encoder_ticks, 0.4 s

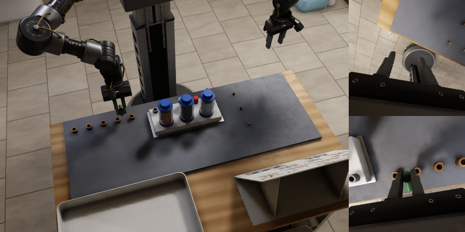R joints 89 48 -123 126 -58 -37 -13, 438 -319 79, 31 -3 -95, -10 -99 0, 17. L joints 114 51 -124 121 -70 5 -18, 441 355 210, 0 0 -100, 10 -99 0, 50. Torso joints 847. Base. Camera 1322 -400 1200, -56 19 -81, 36 93 -3
3065,2590,651,3478,1386,1630,1903,17,3347,2627,635,3423,1256,2109,1847,50,847,0,0,2048

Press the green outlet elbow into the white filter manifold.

3106,2394,674,3469,1291,1685,2131,0,3347,2627,635,3425,1256,2109,1849,50,848,0,0,2048
